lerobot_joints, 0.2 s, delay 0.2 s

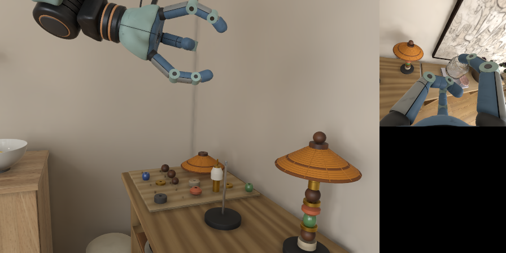R joints -76 -12 132 -85 85 -147, 312 217 1300, 95 -21 -24, -22 -97 -5, 60, tips 0 28 100, 37 22 147, -37 22 147. Torso joints 286. Base. Camera 186 -266 1265, 19 96 -19, 98 -19 3
{"j1.pos": -76.2, "j2.pos": -12.5, "j3.pos": 131.7, "j4.pos": -85.1, "j5.pos": 85.1, "j6.pos": -146.7, "grip.pos": 42, "thumb_x.pos": 0.0, "thumb_y.pos": 27.6, "thumb_z.pos": 100.1, "index_x.pos": 37.4, "index_y.pos": 21.7, "index_z.pos": 146.7, "middle_x.pos": -37.4, "middle_y.pos": 21.7, "middle_z.pos": 146.7, "t1.pos": 285.8, "forward.pos": 0.0, "left.pos": 0.0, "turn_left.pos": 0.0}

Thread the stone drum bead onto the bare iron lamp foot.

{"j1.pos": -76.2, "j2.pos": -12.3, "j3.pos": 131.7, "j4.pos": -85.1, "j5.pos": 85.2, "j6.pos": -146.6, "grip.pos": 42, "thumb_x.pos": 0.0, "thumb_y.pos": 27.5, "thumb_z.pos": 99.7, "index_x.pos": 37.9, "index_y.pos": 22.2, "index_z.pos": 147.2, "middle_x.pos": -37.9, "middle_y.pos": 22.2, "middle_z.pos": 147.2, "t1.pos": 285.8, "forward.pos": -4.6, "left.pos": 34.0, "turn_left.pos": 0.0}
